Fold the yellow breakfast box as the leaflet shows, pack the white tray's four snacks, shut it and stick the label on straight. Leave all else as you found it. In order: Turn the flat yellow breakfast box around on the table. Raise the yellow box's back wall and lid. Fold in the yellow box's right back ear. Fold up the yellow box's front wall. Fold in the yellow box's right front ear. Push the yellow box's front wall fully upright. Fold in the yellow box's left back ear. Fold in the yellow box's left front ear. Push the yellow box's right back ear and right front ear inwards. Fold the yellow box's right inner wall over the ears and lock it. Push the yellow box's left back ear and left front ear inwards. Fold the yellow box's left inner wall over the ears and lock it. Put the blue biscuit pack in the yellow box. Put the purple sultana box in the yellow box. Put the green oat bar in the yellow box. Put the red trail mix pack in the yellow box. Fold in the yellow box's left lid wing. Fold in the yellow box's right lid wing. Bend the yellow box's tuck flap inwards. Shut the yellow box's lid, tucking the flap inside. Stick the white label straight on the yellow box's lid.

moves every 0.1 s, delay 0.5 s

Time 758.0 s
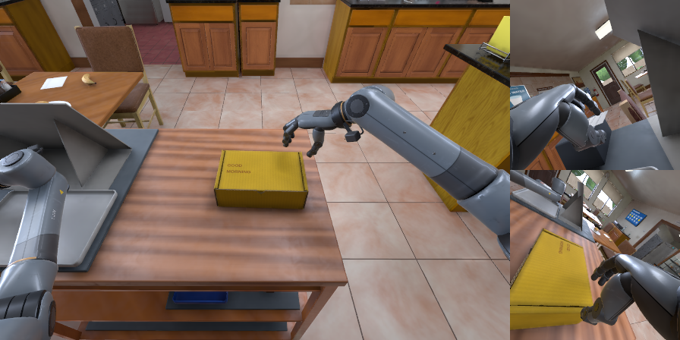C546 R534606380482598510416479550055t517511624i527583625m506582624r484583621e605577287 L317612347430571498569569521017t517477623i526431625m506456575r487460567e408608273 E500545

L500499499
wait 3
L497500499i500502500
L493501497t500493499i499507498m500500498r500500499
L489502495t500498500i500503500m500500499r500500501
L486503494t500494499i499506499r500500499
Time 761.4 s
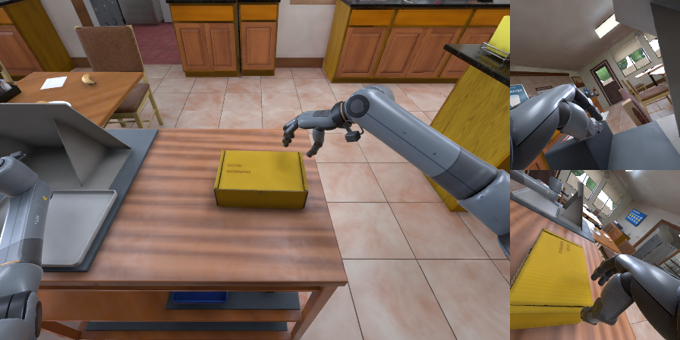C546 R534606380482598510416479550055t517511624i527583625m506582624r484583621e605577287 L308613343430571498569569521000t517461624i524445626m506456575r487460566e404605272 E500545

L501496499m500500497r500500497
L501492498m500500497r500500497
L501487496m500500497r500500497
L501483494m500500497
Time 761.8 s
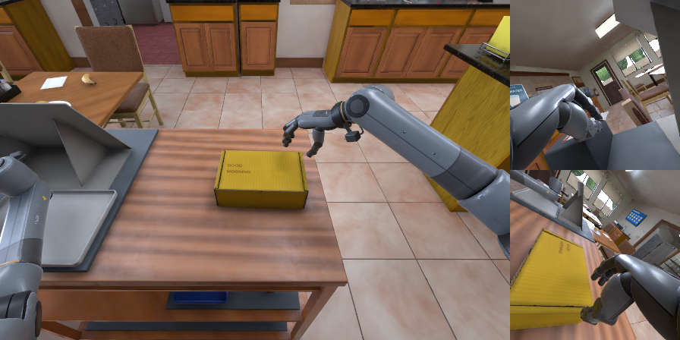C546 R534606380482598510416479550055t517511624i527583625m506582624r484583621e605577287 L307613343430571498569569521000t517458622i524446624m506456572r487460564e404605272 E500545

L501482492m500500497r500499498
L500481492t501496499i500507497m500500497r500499498
L499480492t501500500i500503499m500499498
L499476494r500499500
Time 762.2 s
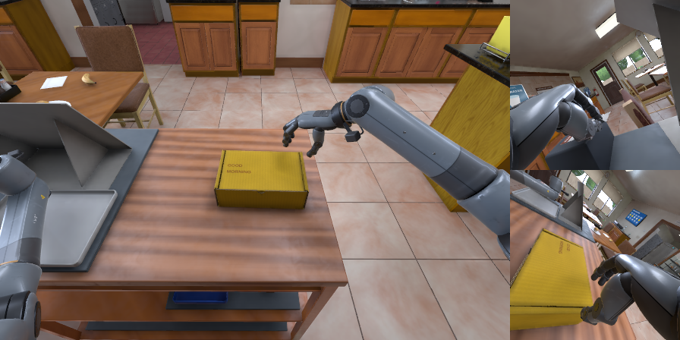C546 R535606380482598510416479550055t517511624i527583625m506582624r484583621e605577287 L308611343430571498569569521000t517458622i524447624m506456569r487460560e404605272 E500545

L500471495m500500501
L501464497
L500462498
L500468499
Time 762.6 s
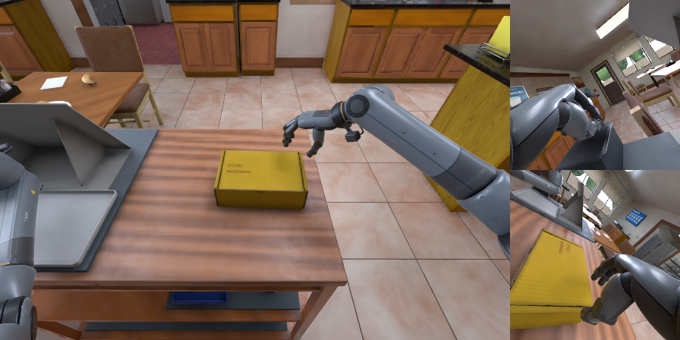C546 R534606380482598510416479550055t517511624i527583625m506582624r484583621e605577287 L307602339430571498569569521000t516458622i524448624m506456565r487459557e403606270 E500545

L500478499
L500489500
hold
hold
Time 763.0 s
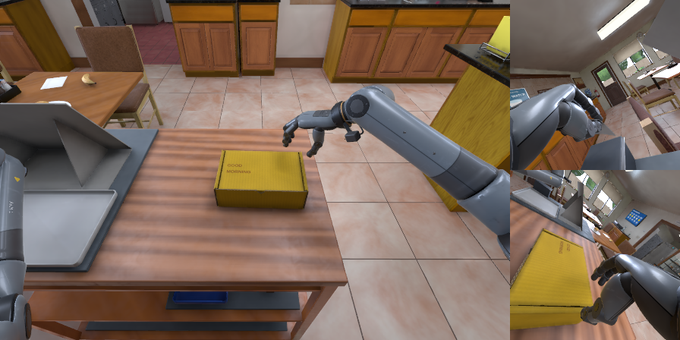C546 R534606380482598510416479550055t517511624i527583625m506582624r484583621e605577287 L308590338430571498569569521000t516458622i524448624m506456565r487458558e402604271 E500545

hold
hold
L510500500501505499500
R499500499 L522499501501510498500e506514485
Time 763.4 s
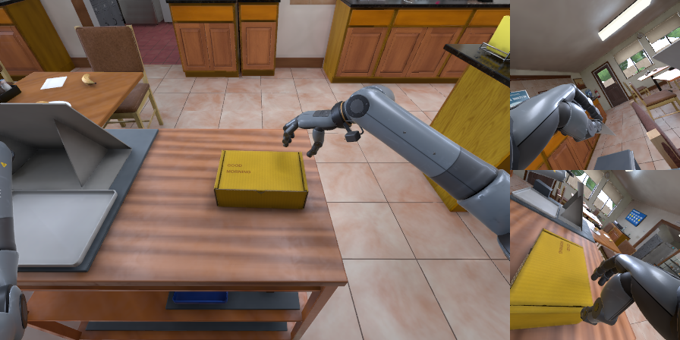C546 R534606380482598510416479550055t517511624i527583625m506582624r484583621e605577287 L308582338430571498569569522000t516458622i524448624m506456565r487458558e400602273 E500545

L536498502502515497500e511521479
L546498502503520496500t503497499i500505498e516524476
L550499502503522495500t503495499i500506498m500499499e518524476
L550498503503522495500t502494498i499507497r500499499e517520478
